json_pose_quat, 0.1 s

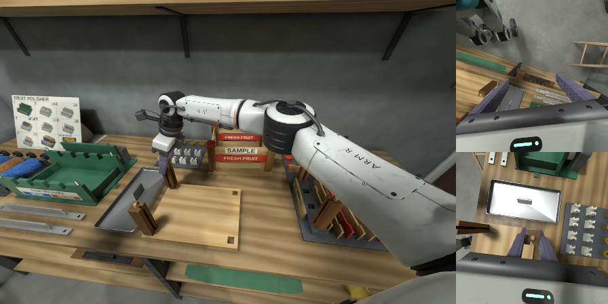R 628 50 138, 15 30 -94, 90 -44 0, 32. L 381 381 297, 0 0 -100, 0 100 0, 128. Base. Camera 152 -29 526, 75 -27 -60, -34 -94 0
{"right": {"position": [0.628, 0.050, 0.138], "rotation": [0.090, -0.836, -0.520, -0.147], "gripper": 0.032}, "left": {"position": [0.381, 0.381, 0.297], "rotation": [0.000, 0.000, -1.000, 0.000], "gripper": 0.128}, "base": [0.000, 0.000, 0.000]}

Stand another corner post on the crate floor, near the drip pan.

{"right": {"position": [0.629, 0.049, 0.128], "rotation": [0.089, -0.836, -0.520, -0.147], "gripper": 0.020}, "left": {"position": [0.381, 0.381, 0.298]}}
